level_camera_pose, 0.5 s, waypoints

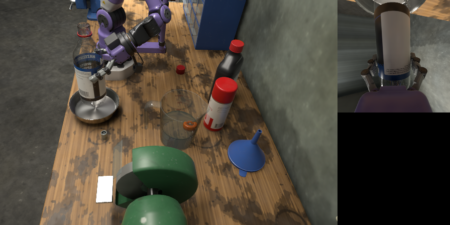R -177 458 565, -78 49 -39, 45 1 -89, 68. Camera 621, 7 73 68, 100 -10 0
R456615391422549461545501411068

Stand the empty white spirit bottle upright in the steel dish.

R456619391421549464542500409062
